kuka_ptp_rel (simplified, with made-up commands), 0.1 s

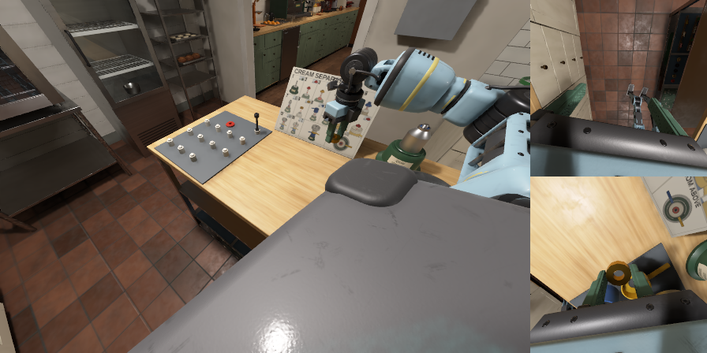R joints 128 91 -102 104 -89 96 22, 371 -550 1026, 0 0 -100, -17 -98 0, 41. L joints 140 62 -103 92 105 -104 30, 472 410 1160, 0 0 -100, 0 -100 0, 110. Torso joints 461. Base. Head -40 48. Camera 139 -51 1377, 51 -43 -74, -64 -77 0

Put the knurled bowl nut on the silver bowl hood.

R: PTP_REL {A1 3.05, A2 2.21, A3 -1.20, A4 -2.44, A5 -1.18, A6 1.91, A7 -6.73}
R: GRIP(33.2)
L: PTP_REL {A1 -0.03, A2 -0.01, A3 0.06, A4 -0.01, A5 -0.01, A6 -0.03, A7 0.01}
